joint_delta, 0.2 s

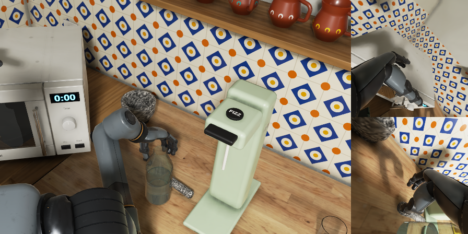R joints 12 13 -1 99 -29 -97 47, 524 -413 975, -17 -20 -97, 56 -82 7, 56, tips 17 10 124, 27 83 125, 6 83 125, -16 83 121. L joints 52 49 -20 107 -126 68 -71, 615 22 1305, 32 -86 -40, -86 -44 26, 96, tips 17 13 122, 29 -106 124, 6 -107 125, -18 -107 121. Torso joints 756. Camera -291 -247 1831, 74 -20 -64, -20 -98 6

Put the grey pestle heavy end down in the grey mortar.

R491500493504498507497500t500500500i500500500m500500500r500500500
